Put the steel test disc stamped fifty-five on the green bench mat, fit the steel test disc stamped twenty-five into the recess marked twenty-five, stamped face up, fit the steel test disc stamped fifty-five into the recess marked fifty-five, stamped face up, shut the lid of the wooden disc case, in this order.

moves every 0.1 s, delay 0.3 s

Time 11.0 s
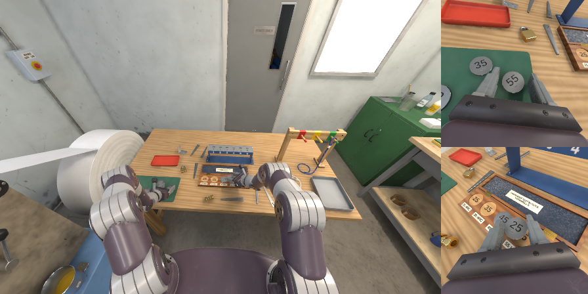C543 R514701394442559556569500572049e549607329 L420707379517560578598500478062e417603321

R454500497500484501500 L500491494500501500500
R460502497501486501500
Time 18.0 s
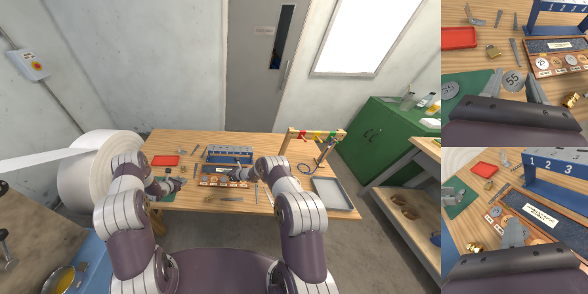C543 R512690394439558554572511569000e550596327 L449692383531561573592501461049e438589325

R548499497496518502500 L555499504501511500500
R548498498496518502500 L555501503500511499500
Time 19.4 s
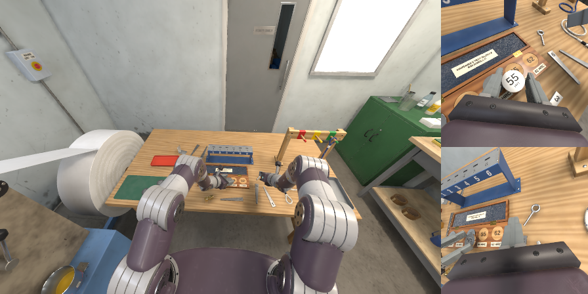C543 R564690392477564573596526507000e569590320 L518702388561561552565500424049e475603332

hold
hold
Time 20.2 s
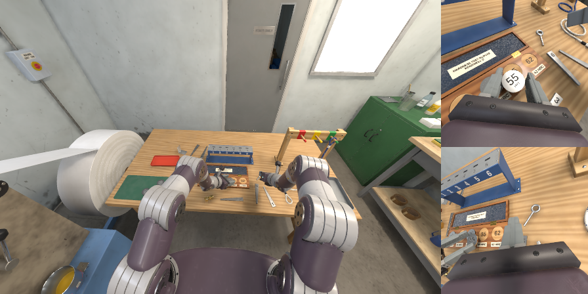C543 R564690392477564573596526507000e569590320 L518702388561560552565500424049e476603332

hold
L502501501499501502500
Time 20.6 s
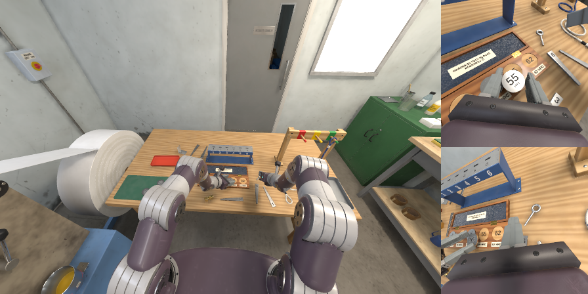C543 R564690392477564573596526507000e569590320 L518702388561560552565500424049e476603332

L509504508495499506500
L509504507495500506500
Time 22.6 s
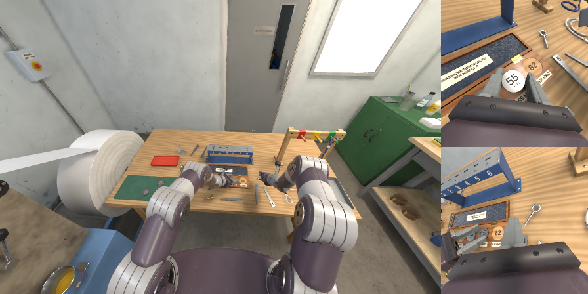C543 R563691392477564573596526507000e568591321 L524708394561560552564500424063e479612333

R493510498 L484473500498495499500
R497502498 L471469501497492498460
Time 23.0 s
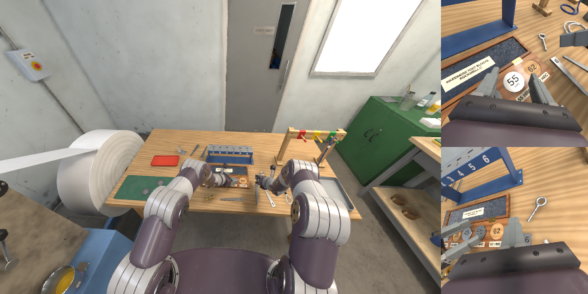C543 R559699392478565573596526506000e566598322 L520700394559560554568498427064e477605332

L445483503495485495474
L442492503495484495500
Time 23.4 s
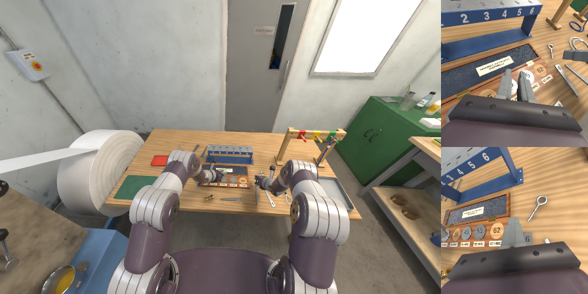C543 R559699392478564573596526506000e566598323 L499691395552560561581490442000e467594331

L440504503495483496500
L442508502495484496500
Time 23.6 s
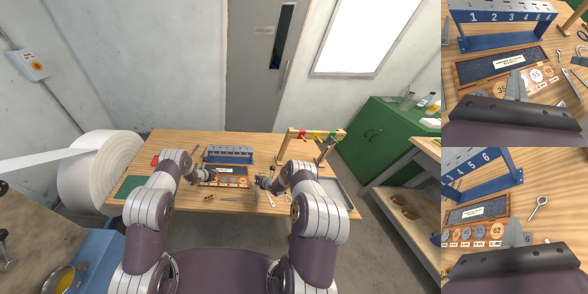C543 R559699392478564573596526506000e566598323 L490691396548560564585486449000e461592331

L444513502495485496500
L449516502496486496500
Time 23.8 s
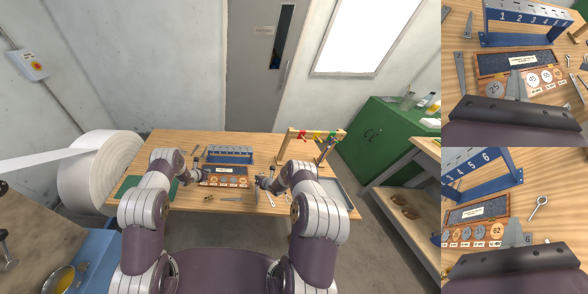C543 R559699392478564573596526506000e566598323 L475692397541562567591481463000e454592331

L461514502497489497500
L474511500498492499500
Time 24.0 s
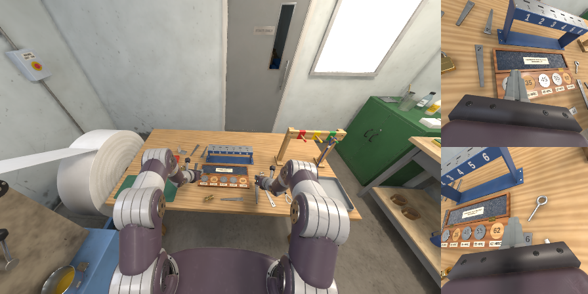C543 R559699392478564573596526506000e566598323 L467694397537563569593478471000e448594331

L487506499499495500500
L496501499
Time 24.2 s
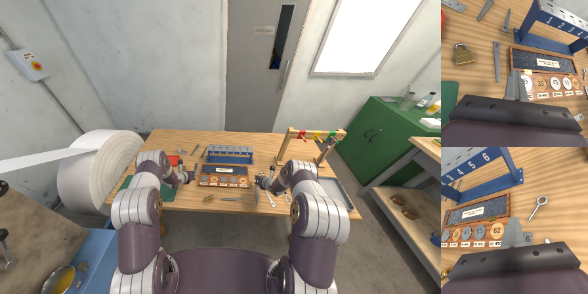C543 R559699392478565573596526506000e566598323 L458698397533563570594474479000e444597331

hold
hold
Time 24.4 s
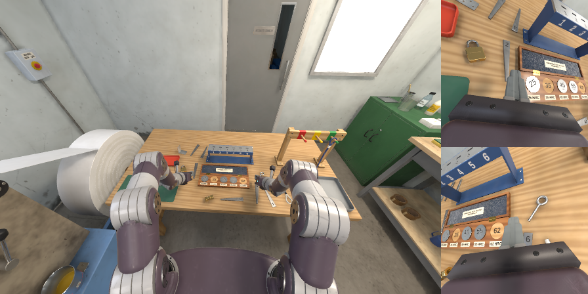C543 R559699392478565573596526506000e566598323 L455699397530564571595474483000e442598331

hold
hold
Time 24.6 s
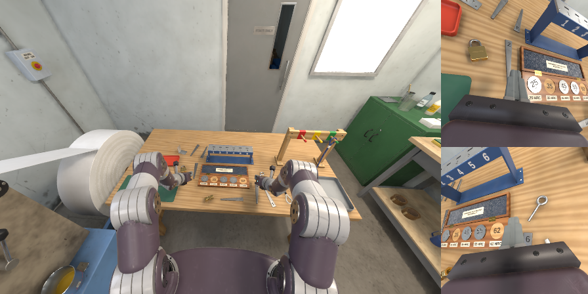C543 R559699392478565573596526506000e566598323 L454699398530564571595474483000e442598331

L501499499
hold
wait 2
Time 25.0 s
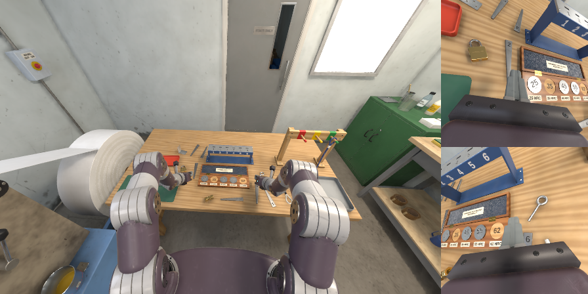C543 R559699392478565573596526506000e566598323 L455699398530564571595474483000e442598331

R500501509 L502500509
R499503520 L504502520
R499506534e498515518 L507505533
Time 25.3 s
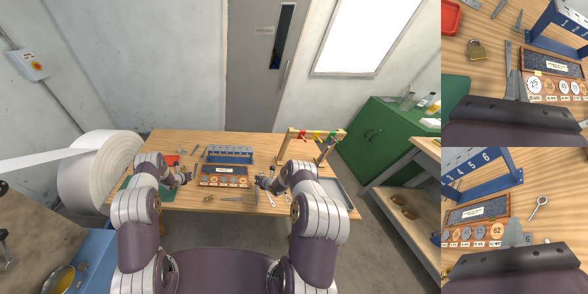C543 R559699392478565573596526506000e566598323 L455699398530564571595474483000e442598331

R499507544 L509507542e508521516
R499508549 L509507548500500500500
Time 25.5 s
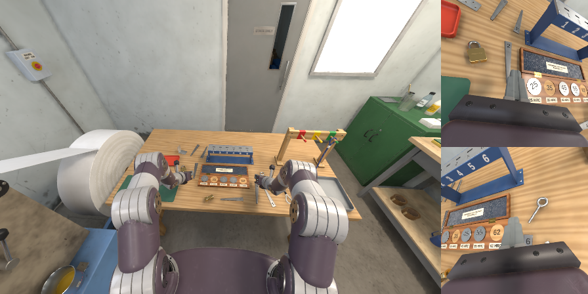C543 R559700396478564573596526506000e566600325 L456700402530564571595474483000e443600333

R499507549 L509508548
R498512539 L508511537
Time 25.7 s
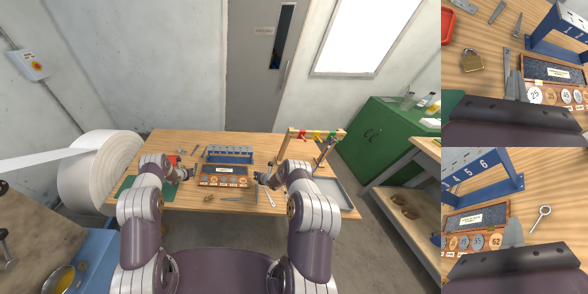C543 R559701405478565573596526506000e565603329 L457701411530564571595474483000e445603336

R497516525 L508515524
R494514512 L508513511
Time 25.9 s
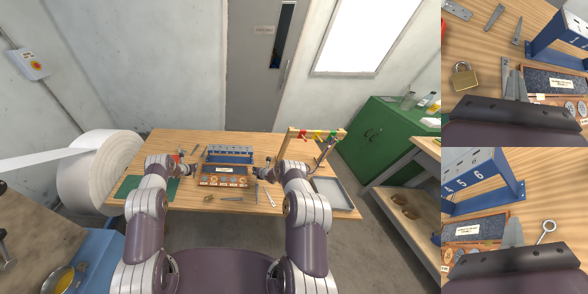C543 R558703416478565573596526506000e564610332 L459703421530564570595474483000e446610338

R491509504 L509510502
R489504500 L510505498
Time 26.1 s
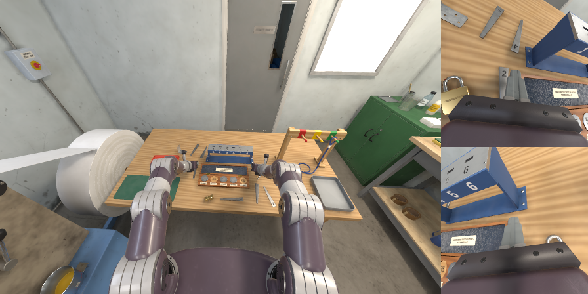C543 R557707422478565573596526506000e564616334 L461707427530565570595474483000e448617339

R490502499 L510501498500500500500
R494500499
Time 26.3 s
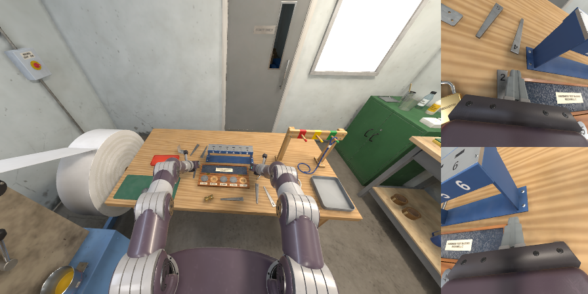C543 R556709423478565573596526506000e562620334 L463709428530564570595474483000e449621339

L504499498
hold
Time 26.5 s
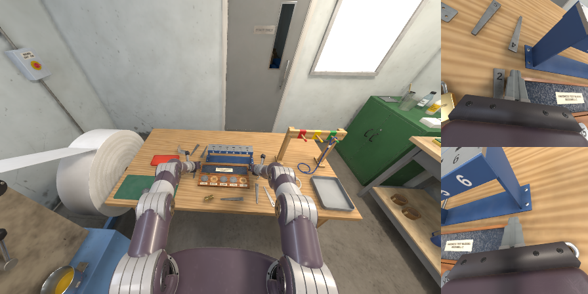C543 R554709424478565573596526506000e561620335 L464710428530565570595474483000e451621340

hold
R498495498 L503494499
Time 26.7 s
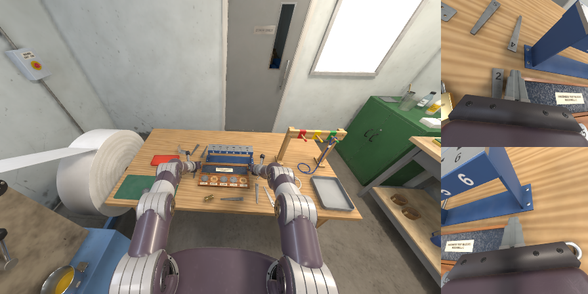C543 R554709424479565573597526506000e561621335 L464710428529565570595474484000e451621340

R498489498 L503489499
R497481498497499501500 L503480497497500499500
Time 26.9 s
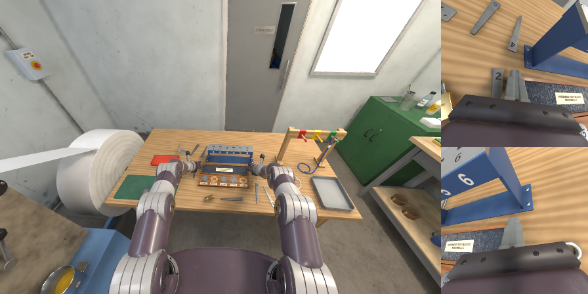C543 R554709424479565573597525506000e561620335 L465710428529565570595475484000e451621340

R497476496494499501500 L503475494494500499500
R497472491491500501500 L503471491491501500500
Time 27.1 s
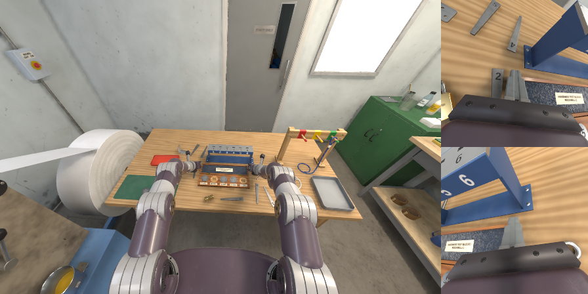C543 R554708423479565573597525505000e561618334 L464708428529565570595475484000e451619339

R496472487489500502500 L503472487489501500500
R495475484488499502500 L502474484488500500500
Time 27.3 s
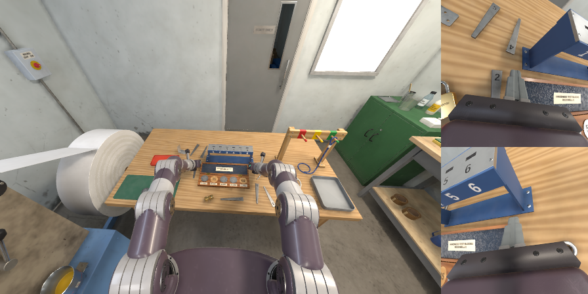C543 R554703423478568570596526505000e561613335 L464703427529568568595474485000e451613340

R496478481488499502500 L502477481488500499500
R496483479490500501500 L502482480489501499500
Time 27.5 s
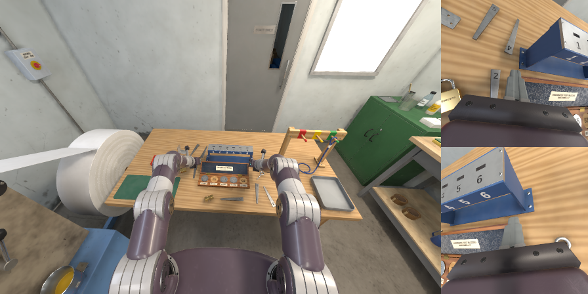C543 R554696420478574563596527502000e561604336 L464697424529574560596473488000e451606340

R496486480493500501500 L502486480492501499500
R495490484500499501500 L502490483501501499500
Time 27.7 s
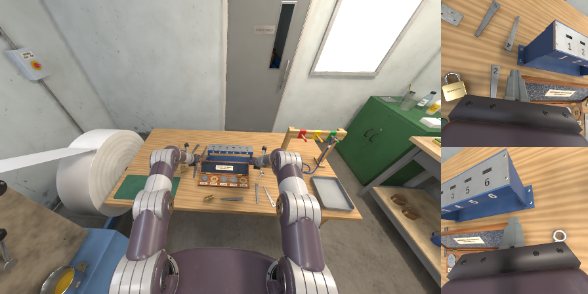C543 R554693417478578558596527500000e561597335 L464693421528578555596473490000e451599339

R495492487508499501500 L503492486509501498500
R495494487514499501500 L503493487513501498500
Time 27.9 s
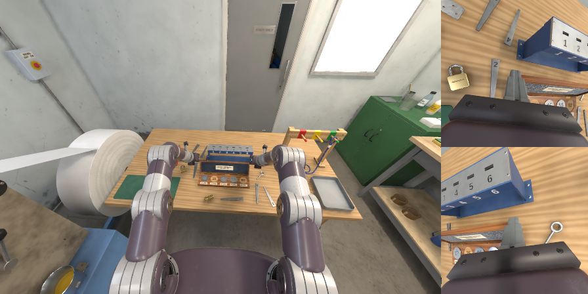C543 R554690413478581554596527498000e561593334 L464691418529582550596472491000e451595338

R495494486517499500500 L503493485516501498500
R496494484519499500500 L503494484519500498500
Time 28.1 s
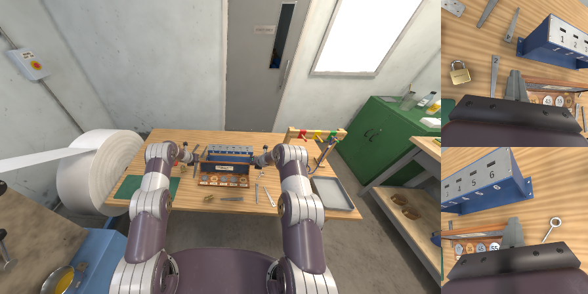C543 R553689411478579558596527500000e561590333 L464689415529578555595472489000e450592337

R496495483520499500500 L503494484521500498500
R496496484521499500500 L502496483521501498500
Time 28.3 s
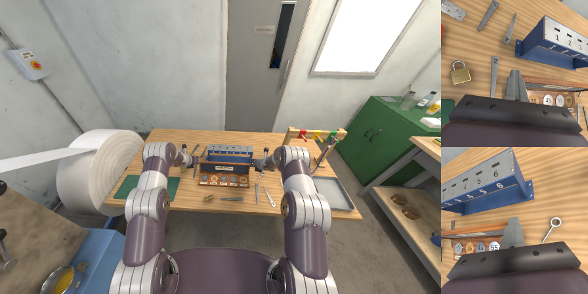C543 R553688408478571567596526503000e561590329 L464688413530572563595473486000e450590335

R496497485521499499500 L502497484520501498500
R496499483519499499500 L502499483518501498500
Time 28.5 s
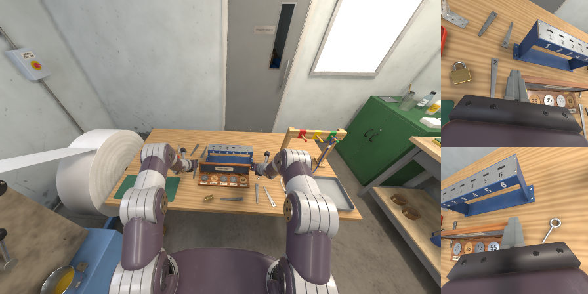C543 R553687404479558578597524508000e561591327 L463687409529558576595476482000e449591334

R497502481 L501501481
R496506477500499501500 L501505477501501499500
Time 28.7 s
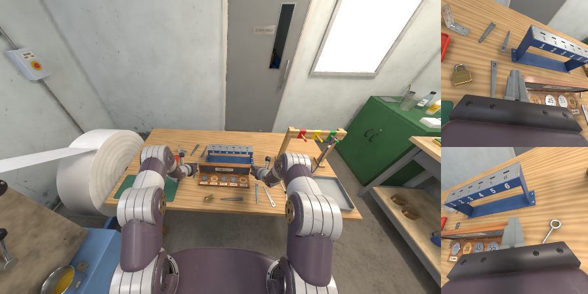C543 R553687402479549584597522511000e561595326 L463687406530550582595477479000e449594333

R496511474493499502500 L501511474493501499500
R495518473489499502500 L501517473489501500500
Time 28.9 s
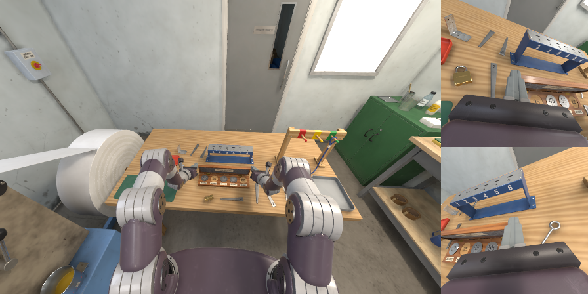C543 R553687398480542589597521513000e562598325 L463687403530542585595479477000e448597332

R496524475488499502500 L502524475488501500500
R496528479487499501500 L502528479487501500500
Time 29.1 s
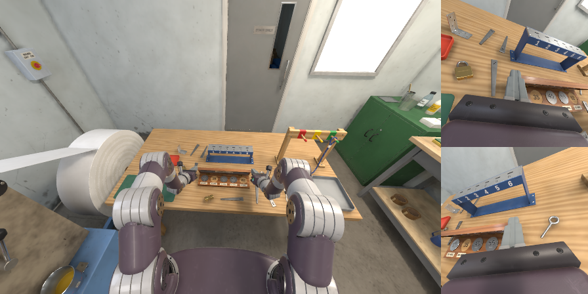C543 R552689394479545587597522512000e562597324 L463689398530546584595478478000e448596330

R496530485487500501500 L502530484487501500500
R497528490488500501500 L502528490488501500500
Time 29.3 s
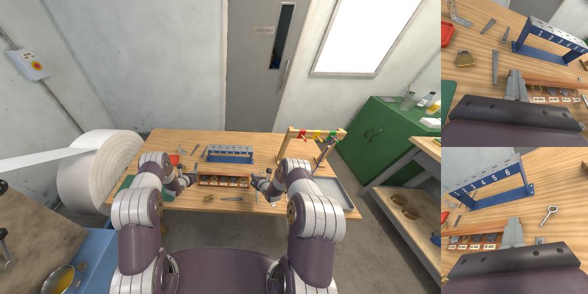C543 R552694389479552583597524510000e562597325 L463694393530552580595476480000e447597331

R497522494493499501500 L502522494
R497515496497499501500 L503515496
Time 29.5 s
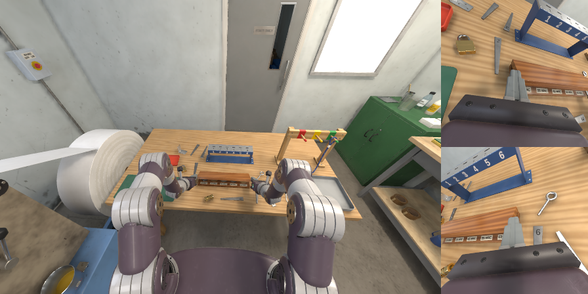C543 R552700386479559578597525507000e562599325 L462700390530560575595475482000e447598331

R497507497 L503507497
hold
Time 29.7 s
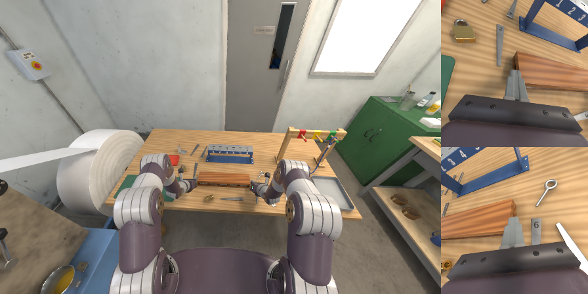C543 R552705384479564574597525506000e562601326 L462705388530564571595474483000e447601332

hold
R504496496 L496496497
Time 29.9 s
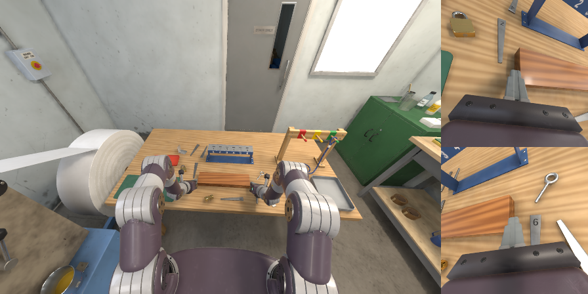C543 R552707384479564574597525506000e562603326 L463707388530564571595474484000e447603332

R509491493 L490491494
R510482484 L489482485
R506474475 L491474476
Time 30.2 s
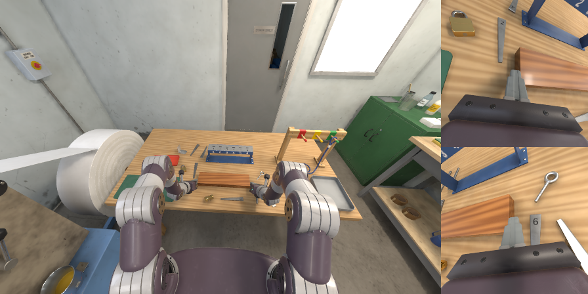C543 R552707383479564574597525506000e563602326 L462707388530564571595474483000e446602332

R504467467e504470474 L492467468
R503464464500500500540 L492464464499500500540
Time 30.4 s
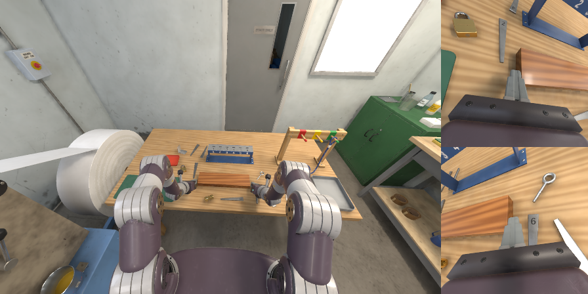C543 R554705382478564573596526506000e565599324 L460705386530564571595474483000e444599330

R503464464500500500540e500467461 L492464464499500500540e493464471
R503467466500499500540e498471458 L493467467500501500540e496469464
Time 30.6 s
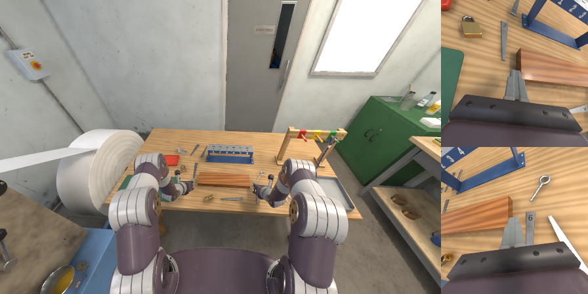C543 R555699376478564573596526506000e566592319 L458699381530564571595474483000e442592327

R502475473500499501540e498479464 L495474474500501500540e498477468
R501482482500500501540e498485476 L496481483500500500539e499484478
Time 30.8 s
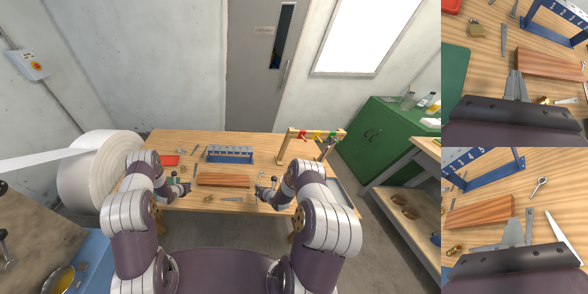C543 R556689367479564574597525506040e566584312 L456689372530564570595474484040e441583322

R501492492499500500514 L499492492
R500497498 L500498498
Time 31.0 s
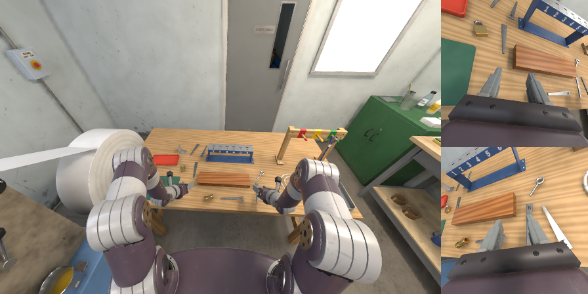C543 R557682362478564574597525506065e566577304 L455682367530564571595474483068e440576315

hold
hold
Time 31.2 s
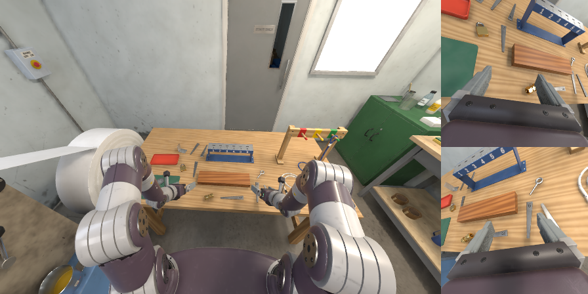C543 R557679359478564574596526506094e565574301 L454678365530564571595474483093e440573313

hold
L500498498
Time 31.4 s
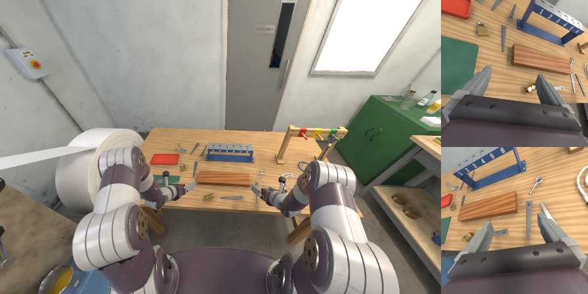C543 R557679359478565573596526506094e565574300 L455679364530564570595474483093e440573312

R501499499
R501500499
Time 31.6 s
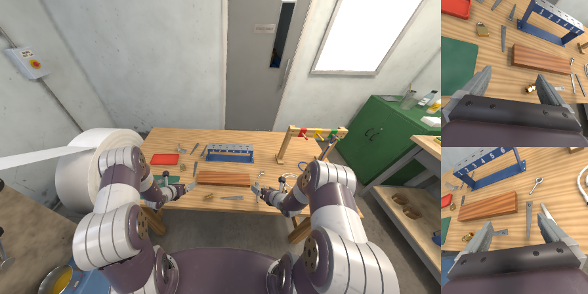C543 R557679359478565573596526506094e565574301 L455679364530564570595474483093e440573312

hold
hold
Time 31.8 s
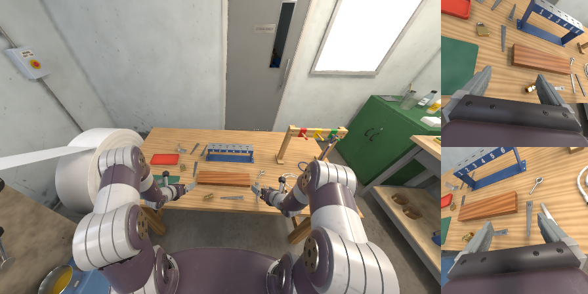C543 R557678359478565573596526506094e565574301 L455678364530564570595474483093e440573312

hold
hold
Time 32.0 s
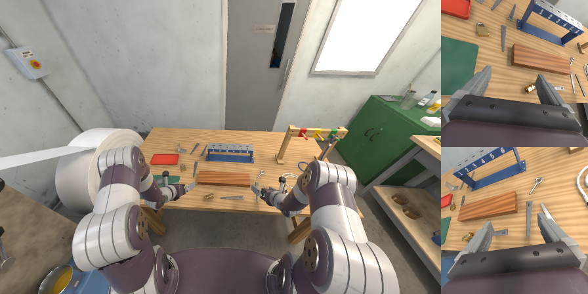C543 R557679359478565573596526506094e565574301 L455679364530564570595474483093e440573312

hold
hold
